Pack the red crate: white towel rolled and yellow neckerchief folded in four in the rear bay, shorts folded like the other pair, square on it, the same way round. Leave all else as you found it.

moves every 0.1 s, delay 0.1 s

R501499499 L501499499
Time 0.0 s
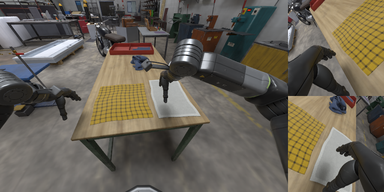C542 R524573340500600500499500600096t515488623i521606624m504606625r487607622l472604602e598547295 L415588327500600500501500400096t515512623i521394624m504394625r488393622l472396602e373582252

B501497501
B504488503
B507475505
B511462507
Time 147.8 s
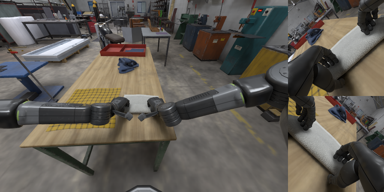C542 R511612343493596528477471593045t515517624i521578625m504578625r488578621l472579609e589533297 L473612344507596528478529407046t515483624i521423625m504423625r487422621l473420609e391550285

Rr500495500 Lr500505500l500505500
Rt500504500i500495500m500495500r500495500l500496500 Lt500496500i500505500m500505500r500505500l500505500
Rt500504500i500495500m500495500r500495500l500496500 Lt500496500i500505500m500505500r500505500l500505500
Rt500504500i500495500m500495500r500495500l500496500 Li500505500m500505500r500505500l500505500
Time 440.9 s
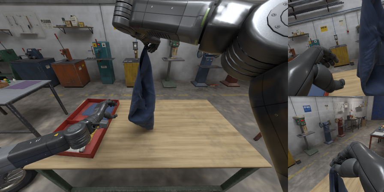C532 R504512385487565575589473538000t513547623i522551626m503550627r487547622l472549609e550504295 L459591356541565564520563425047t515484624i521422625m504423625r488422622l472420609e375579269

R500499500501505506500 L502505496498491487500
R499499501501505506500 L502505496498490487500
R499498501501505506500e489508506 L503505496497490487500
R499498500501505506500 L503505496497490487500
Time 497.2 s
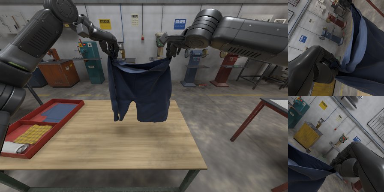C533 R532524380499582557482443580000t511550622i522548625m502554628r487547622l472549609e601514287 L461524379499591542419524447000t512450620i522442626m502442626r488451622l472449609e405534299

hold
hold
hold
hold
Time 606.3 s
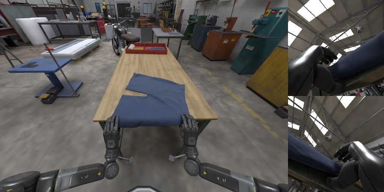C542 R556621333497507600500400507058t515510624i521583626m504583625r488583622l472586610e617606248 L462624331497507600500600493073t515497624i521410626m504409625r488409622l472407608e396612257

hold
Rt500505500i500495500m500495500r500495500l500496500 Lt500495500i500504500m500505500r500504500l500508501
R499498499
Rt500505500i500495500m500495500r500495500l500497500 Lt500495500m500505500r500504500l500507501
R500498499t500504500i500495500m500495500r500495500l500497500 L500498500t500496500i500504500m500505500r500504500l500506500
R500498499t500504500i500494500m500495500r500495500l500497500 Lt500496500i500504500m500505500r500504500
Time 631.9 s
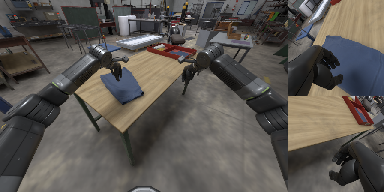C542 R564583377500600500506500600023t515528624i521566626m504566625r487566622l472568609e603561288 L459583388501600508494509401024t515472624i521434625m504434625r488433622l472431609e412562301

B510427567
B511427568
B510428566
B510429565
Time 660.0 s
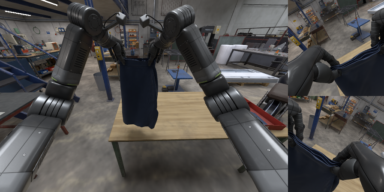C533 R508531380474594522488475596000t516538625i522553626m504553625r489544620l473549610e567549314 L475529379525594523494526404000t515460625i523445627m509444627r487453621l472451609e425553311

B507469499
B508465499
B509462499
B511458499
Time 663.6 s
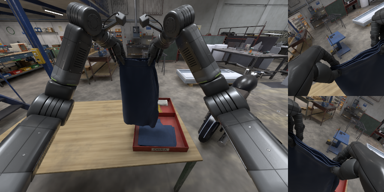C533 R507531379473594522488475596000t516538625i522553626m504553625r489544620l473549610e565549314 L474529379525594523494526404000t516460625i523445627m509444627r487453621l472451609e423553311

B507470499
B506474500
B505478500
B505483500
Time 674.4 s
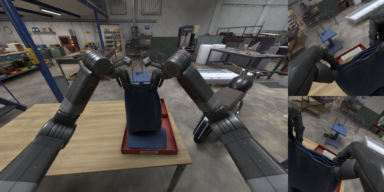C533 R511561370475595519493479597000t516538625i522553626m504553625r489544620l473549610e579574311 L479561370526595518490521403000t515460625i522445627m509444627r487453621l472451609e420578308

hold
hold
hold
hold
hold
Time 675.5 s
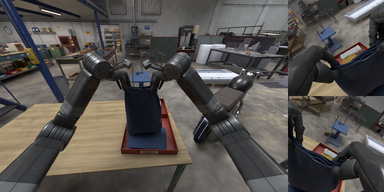C533 R511565368475595516493481598000t515538625i522553626m504553625r489544620l473549610e579576310 L479565368526595515490518402000t515460625i522445627m509444627r487453621l472451609e419581307

R500525481494500500500 L500525481494500500500
R500525479494500500500 L500525478494500501500
R500525477493500500500 L499525477494500501500
R500524477493500500500 L500524478494500500500
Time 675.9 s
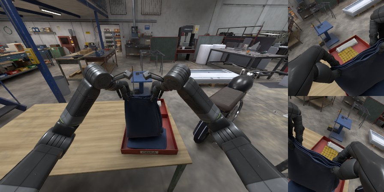C533 R511576360474596509493489599000t515538625i522553626m504553625r489544620l473549610e581583308 L479576360526596508490511401000t515460625i522445627m509444627r487453621l472451609e417588303

R500521481494500500500 L500521481494501500500
R500519485495500500500 L500518484494501500500
R500517487495500500500 L500517487494500500500
R500516487495499500500 L500516488495500500500e495507493
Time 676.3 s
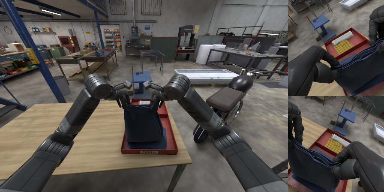C532 R511585353474597501493497600000t515538625i522553626m504553625r489544620l473549610e583589305 L479585353526597500490503401000t515460625i522445627m509444627r487453621l472451609e415594300

R500516487495499500500 L500516487495500500500e490502493
R500515488495500500500 L500515487495500500500e487498494
R500510491 L500510491e490498497
hold
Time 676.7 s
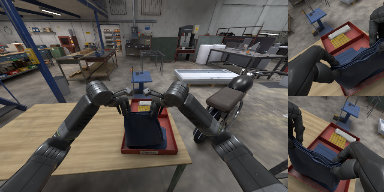C532 R511593348474596494493504600000t515538625i522553626m504553625r489544620l473549610e584594303 L479592348526596493490496401000t515460625i522445627m509444627r487453621l472451609e411596297

hold
hold
hold
hold
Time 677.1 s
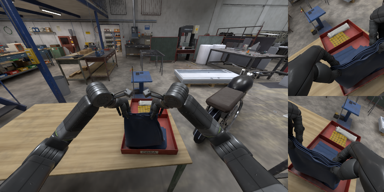C532 R511593347474596494493505600000t515538625i522553626m504553625r489544620l473549610e584594303 L479593347526596492490495401000t515460625i522445627m509444627r487453621l472451609e410596297

hold
hold
hold
hold
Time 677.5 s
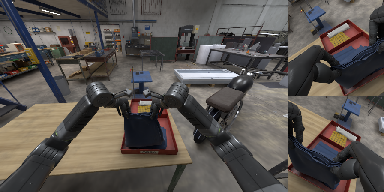C532 R511593347474596494493505600000t515538625i522553626m504553625r489544620l473549610e584594303 L479593347526596492490495401000t515460625i522445627m509444627r487453621l472451609e410596297

hold
hold
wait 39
R500500500 L500500500
R500508506499500500500 L499508506
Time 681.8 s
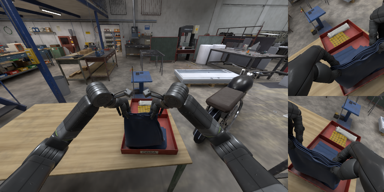C532 R511593347474596494493505600000t515538625i522553626m504553625r489544620l473549610e584594302 L479593347526596492490495401000t515460625i522445627m509444627r487453621l472451609e410596297

R500516512 L499516512499500501500
R500521516498500500500 L500521516498500500500
R501521517 L500522517
R500525520499500500500 L500525520498500500500
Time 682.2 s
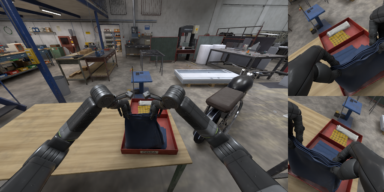C532 R511600352474596491493507599000t515538625i522553626m504553625r489544620l473549610e584596302 L479600352526596491490493401000t515460625i522445627m509444627r487453621l472451609e411597296

R500528523498500500500 L500527523
R500529525498500500500 L500529525498500500500
R500529526498500500500 L500529526498500500500
R500527524498500500500 L500527524498500500500
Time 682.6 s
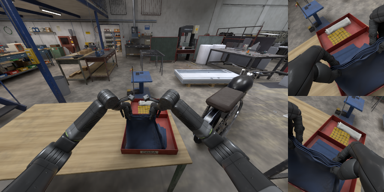C532 R511612362474596489493510599000t515538625i522553626m504553625r489544620l473549610e582599300 L479612362526596488490490401000t515460625i522445627m509444627r487453621l472451609e413600295

R500525522498500500500e493500502 L500524522498500500500
R500523520498500500500 L500523520498500500500
R500521519 L500521519498500500500
R500513512499501500500 L500514512
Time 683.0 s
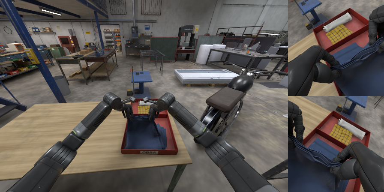C533 R511622371474595485492513599000t515538625i522553626m504553625r489544620l473549610e579600301 L479622371526595484489486401000t515460625i522445627m509444627r487453621l472451609e417601296

R501505504
hold
hold
hold
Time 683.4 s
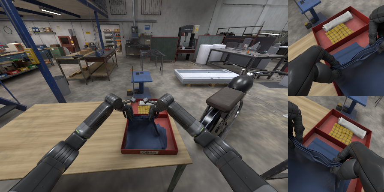C533 R511625373474595485493514599000t515538625i522553626m504553625r489544620l473549610e577600301 L479625373526595484489486402000t515460625i522445627m509444627r487453621l472451609e419602297

hold
L499499500
hold
R500498499
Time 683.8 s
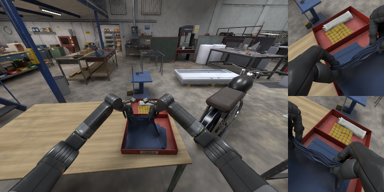C533 R511625373474595485493514599000t515538625i522553626m504553625r489544620l473549610e577600301 L478625374526595484489486402000t515460625i522445627m509444627r487453621l472451609e419602297

L500498499
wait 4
R500498499
Re500502502 L500498499e500502502
Re500505503 Le500504503
Re500507503 Le500506504
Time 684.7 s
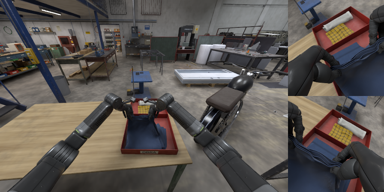C533 R511624373474595485493514599000t515538625i522553626m504553625r489544620l473549610e577599301 L478624374526595484490486402000t515460625i522445627m509444627r487453621l472451609e419601297

Re500506504 Le500506504
R500497499e500507505 Le501508505
Re500509506 L500497499e501509506
Re499511506 Le501510507
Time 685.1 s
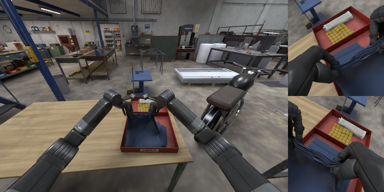C533 R511618373474595485493514599000t515538625i522553626m504553625r489544620l473549610e577597302 L478618373526595484490486402000t515460625i522445627m509444627r487453621l472451609e419598298

Re499511507 Le500510507
Re499512508 Le500512508
R500497499e499512508 Le501513509
Re499513509 Le501513509
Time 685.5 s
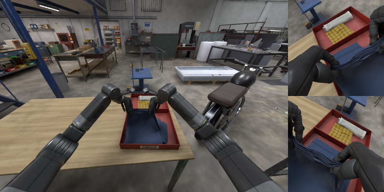C534 R511610371474595485493514599000t515538625i522553626m504553625r489544620l473549610e577593303 L478610372526595484490486402000t515460625i522445627m509444627r487453621l472451609e419594299

Re499513509 Le501513510
Re499513510 Le501513510
Re499513510 Le501512511
Re498513510 Le501513511
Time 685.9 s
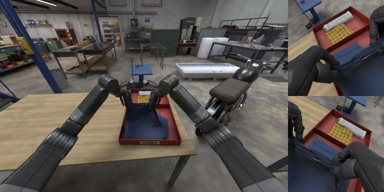C535 R511600368474595485493514599000t515538625i522553626m504553625r489544620l473549610e577588304 L478600368526595484490486402000t515460625i522445627m509444627r487453621l472451609e419590300

Re498513510 L500498498e502513511
Re498513510 Le502512511
Re498512511 Le502512511
Re498512511 Le502512512
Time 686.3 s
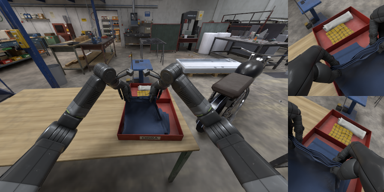C537 R511589364474595485493514599000t515538625i522553626m504553625r489544620l473549610e576583304 L478589364526595484490486402000t515460625i522445627m509444627r487453621l472451609e419585300

Re498513512 Le503512513
Re497513512 Le503512513
R500499499e497512511 L500499499e503511512
Re497509510 L500499499e502509510
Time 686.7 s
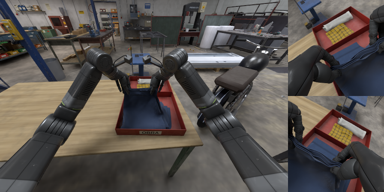C539 R511580359474595485493514599000t515538625i522553626m504553625r489544620l473549610e575579304 L479580359526595484490486402000t515460625i522445627m509444627r487453621l472451609e420581300

Re498508508 Le502508509
R501499498e499507507 Le502507508
Re499506505 L500499499
R501500499e499505504 L500500499e501505505
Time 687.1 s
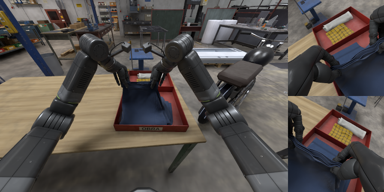C541 R511571354474595485493514599000t515538625i522553626m504553625r489544620l473549610e574573303 L479571354526595484490486402000t515460625i522445627m509444627r487453621l472451609e421575299

Re499504503 L500500499e501503503
R500501499 Le501503502
hold
hold
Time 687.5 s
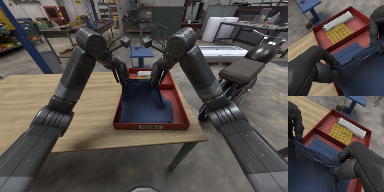C542 R511569353474595485493514599000t515538625i522553626m504553625r489544620l473549610e574572303 L479569353526595484490486402000t515460625i522445627m509444627r487453621l472451609e421574299

hold
hold
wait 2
R501508507499500502500e505501499 L501508507499500502500e498497501
R502516516498500503500e509501498 L501516516498500503500e497494501
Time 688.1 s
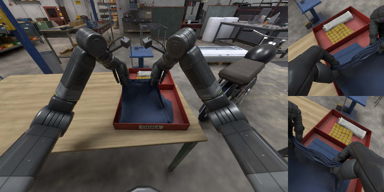C542 R511569353474595485493514599000t515538625i522553626m504553625r489544620l473549610e574572303 L479569353526595484490486402000t515460625i522445627m509444627r487453621l472451609e421574299

R503521521497500504500e506503498 L501521521498500503500e501495502
R502520521498500504500 L501520521498500503500
R502521520498500503500 L502521520499501504500
R502521519498501503500 L502521519499501504500
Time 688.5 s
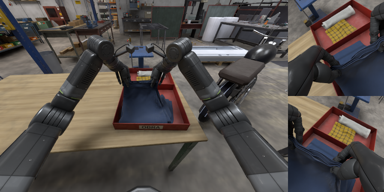C542 R512578361469593481492517598000t515538625i522553626m504553625r489544620l473549610e576573302 L479578361521596480490482402000t515460625i522445627m509444627r487453621l472451609e421572299

R501520519498501503500 L501520519499500503500
R501520518498501504500 L500520519499500503500
R501520518498501504500 L501520518499501503500
R502521518498501503500 L501520518499501503500
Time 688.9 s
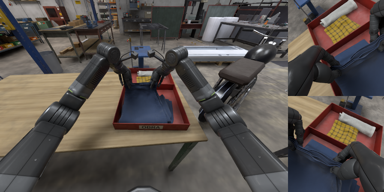C542 R512586369465591478492520598000t515538625i522553626m504553625r489544619l473549610e574576302 L479586370516596478490480403000t515460625i522445627m509444627r487453621l472451609e426573301

R501520518499501503500 L501520518499500503500
R501520517499501503500 L500520517499500503500
R501518513499501503500 L501518514499501503500
R501516510 L501516510
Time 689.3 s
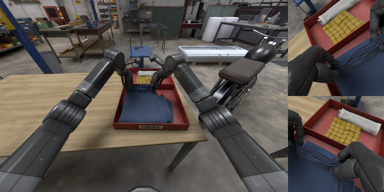C542 R512595376461589476493523597000t515538625i522553626m504553625r489544620l473549610e571578302 L479595377512596476490477403000t515460625i522445627m509444627r487453621l472451609e431572302

R500514508500500502500 L501515508500500502500
R500515507 L499515508500500502500
R500515507499501502500 L500515509500500502500
R501514507 L500514508
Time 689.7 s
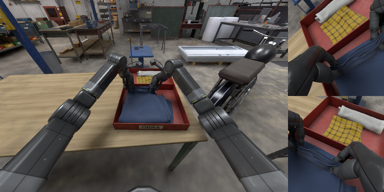C542 R512602380459588476492523597000t515538625i522553626m504553625r489544620l473549610e569580302 L479601381509596475490476403000t515460625i522445627m509444627r487453621l472451609e435571303

R501508504 L500508504500500501500
L500502501
hold
hold
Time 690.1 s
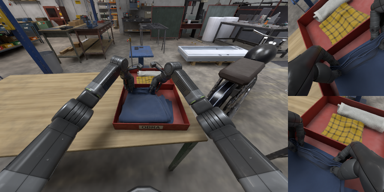C542 R512605382458587475493524597000t515538625i522553626m504553625r489544620l473549610e567580301 L479605383508597475490476403000t515460625i522445627m509444627r487453621l472451609e438571303

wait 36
Lt506457474
hold
hold
hold
hold
hold
hold
hold
hold
hold
Rt506544475 Lt506458475
Rt504534483i497480491m501493496r499504501l499504500 Lt504468483i497521491m496512494r500496501l499496501
Rt501511495i498499499m500504499r499515502l498511501 Lt501491495i498504497m495501497r500492500l499489501
Rt500492499i499511499m500513500r499519502l499517500 Lt500510500i499490499m496491499r499483500l500483501
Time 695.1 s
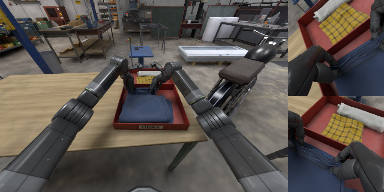C542 R512605382458587475493524597000t515538625i522553626m504553625r488545620l473550610e567580302 L479605383508597475490476403001t515460625i522445627m509444627r487452621l472451609e438571303

Rt500487500i500513500m500513501r500513501l500512500 Lt501513500i500485500m498488499r501486500l501485500
Rt500486500i500513498m501511500r500510500l501506499 Lt501515500i500488498m498489499r501490500
Rt500493500i500506498m500504500l501505499 Lt500507500i500496499m499496500r501495500l501496499
Rt500499500i500500499m500501500 Lt500502500i500501499
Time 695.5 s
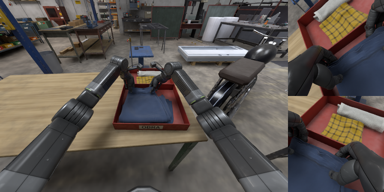C542 R512605382458587475493524597024t515528624i521567626m504567625r488563621l472565610e567580301 L479605383508597475490476403025t515472624i521432626m504433625r488435621l472433610e438571303

Rm500499500 Lt500499500l500499500
Rm500499500
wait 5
R500497501503500500500 L500498501503500500500
R500496504506500500500 L500496503506500500500
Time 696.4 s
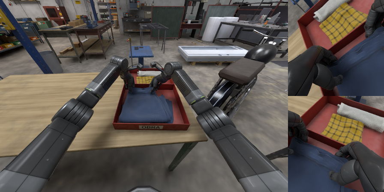C542 R512605382458587475493524597026t515527624i521567625m504567625r487567621l472569609e567580301 L479605383508597475490476403026t515474624i521432625m504433625r488433622l472431609e438571303

R500495505507500500500 L500495505507500500500
R500495506507500500500 L500495505507500500500
R500494506508500500500 L500494506508500500500
R500493506510500500500 L499493506510500500500
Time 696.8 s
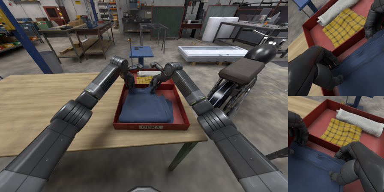C542 R512604384458589482493517598025t515527624i521567625m504567625r487567621l472569609e568581301 L480604385508598482490483402026t515474624i521432625m504433625r488433622l472431609e436573302

R500492505510500500500 L499492506510500500500
R500491505510500500500 L500491504510500500500
R500484503508500500500 L501484503508500499500
R500477501505500500500 L500477501
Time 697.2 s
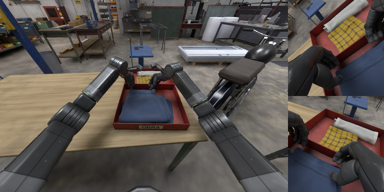C542 R512601388458591495492502600025t515527624i521567625m504567625r487567621l472569609e570583300 L479601389508600497490498401026t515474624i521433625m504433625r488433622l472431609e433575301

R500472500503500500500 L500471501503500500500e499484504
R501471499502500500500e502485505 L499472499
R511474491501500497500 L492475491
R524476481500500494500 L484477480
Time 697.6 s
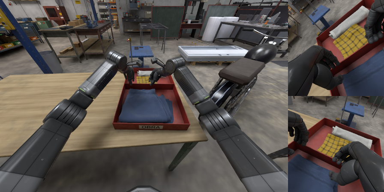C542 R512591388458591500492497600025t515527624i521567625m504567625r487567621l472569609e571580301 L479591390508600502490503401026t515474624i521433625m504433625r488433622l472431609e432571302

R532479473500500492500 L478479473
R533479472500500492500 L477479472
R533479472500500492500 L477479473
R533479473499500492500 L477480474498500500500
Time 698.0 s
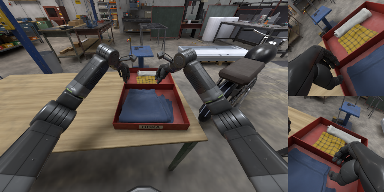C542 R522583381465594501492497600025t515527624i521567625m504567625r487567621l472569609e582577299 L473583382508600503491503401026t515474624i521433625m504433625r488433621l472431609e422571300

R533479473499500492500 L478480474
R533479472499500492500 L478480473
R533479472499500491500 L478480473499501500500
R533479473499500491500 L477480473
